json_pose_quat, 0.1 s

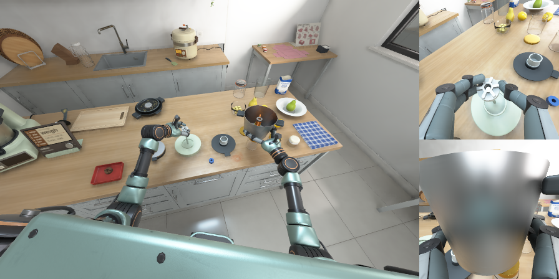R 651 -173 227, 89 45 0, 45 -89 0, 126, tips 0 -75 145, 12 69 147, -12 66 147. L 640 223 179, 72 -31 -62, -52 -83 -19, 26, tips 0 23 145, 12 -15 144, -12 -25 147. Base. Head 8 52. Camera 130 10 763, 61 9 -79, 14 -99 0
{"right": {"position": [0.651, -0.173, 0.227], "rotation": [0.163, -0.688, -0.164, -0.688], "gripper": 0.126, "thumb": [0.000, -0.075, 0.145], "index": [0.012, 0.069, 0.147], "middle": [-0.012, 0.066, 0.147]}, "left": {"position": [0.640, 0.223, 0.179], "rotation": [0.034, 0.852, -0.286, 0.437], "gripper": 0.026, "thumb": [0.000, 0.023, 0.145], "index": [0.012, -0.015, 0.144], "middle": [-0.012, -0.025, 0.147]}, "base": [0.000, 0.000, 0.000], "head": [0.140, 0.907]}

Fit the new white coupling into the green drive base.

{"right": {"position": [0.650, -0.173, 0.229], "rotation": [0.164, -0.687, -0.164, -0.689], "gripper": 0.111, "thumb": [0.000, -0.031, 0.150], "index": [0.012, 0.021, 0.150], "middle": [-0.012, 0.037, 0.150]}, "left": {"position": [0.639, 0.223, 0.154], "gripper": 0.011, "thumb": [0.000, 0.014, 0.142], "index": [0.012, -0.013, 0.144], "middle": [-0.012, -0.012, 0.144]}}
